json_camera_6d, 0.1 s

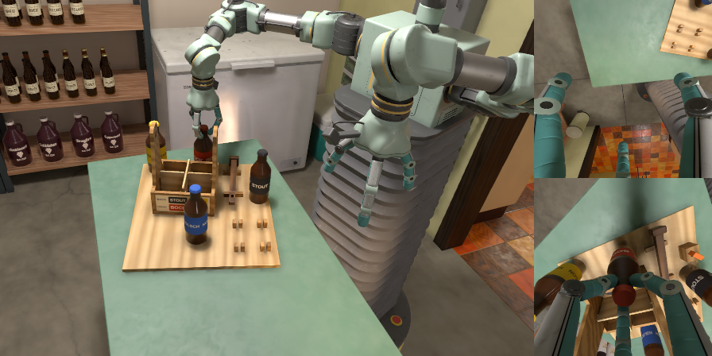R -194 -143 1301, -8 79 60, 69 48 -54, 22, tips 0 -17 145, 16 10 146, -18 11 146. L 174 17 743, -8 79 61, -71 -47 52, 142, tips 0 82 147, 71 -41 147, -71 -41 147. Base. Camera 860, 8 -79 -61
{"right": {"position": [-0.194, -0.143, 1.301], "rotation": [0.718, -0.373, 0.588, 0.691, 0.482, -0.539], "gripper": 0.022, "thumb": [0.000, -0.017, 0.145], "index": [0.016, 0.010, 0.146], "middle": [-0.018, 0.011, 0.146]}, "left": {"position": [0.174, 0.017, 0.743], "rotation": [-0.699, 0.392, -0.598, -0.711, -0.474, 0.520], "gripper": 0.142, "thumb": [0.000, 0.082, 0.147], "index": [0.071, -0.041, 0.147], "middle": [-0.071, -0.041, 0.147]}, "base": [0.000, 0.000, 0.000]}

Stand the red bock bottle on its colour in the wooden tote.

{"right": {"position": [-0.193, -0.159, 1.289], "rotation": [0.727, -0.366, 0.581, 0.682, 0.486, -0.547], "gripper": 0.007, "thumb": [0.000, 0.010, 0.129], "index": [-0.016, -0.009, 0.119], "middle": [0.015, -0.008, 0.120]}, "left": {"position": [0.174, 0.017, 0.743], "rotation": [-0.699, 0.393, -0.598, -0.710, -0.475, 0.519], "gripper": 0.142, "thumb": [0.000, 0.082, 0.147], "index": [0.071, -0.041, 0.147], "middle": [-0.071, -0.041, 0.147]}, "base": [0.000, 0.000, 0.000]}
